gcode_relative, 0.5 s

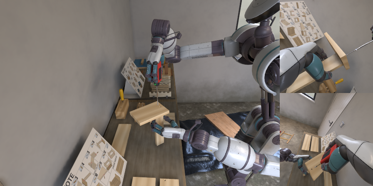R 579 128 1307, -1 -1 -100, 41 91 -1, 35, tips 22 29 153, 29 85 154, 5 85 154. L 578 133 1034, 56 -82 8, -82 -57 -3, 48, tips 22 -23 153, 30 -92 154, 7 -92 155. Base. Camera 531 980 1704, 15 -86 -49, -99 -12 -9

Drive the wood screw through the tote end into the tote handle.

T1 G91 G1 X-10.4 Y-4.1 Z-7.0 A0.0 B0.0 C0.0 S20.7
T1 M100 (thumb) -1.6 0.0 0.0
T1 M100 (index) 0.0 -0.1 1.0
T2 G91 G1 X0.0 Y0.0 Z0.0 A0.0 B0.0 C0.0 S33.5
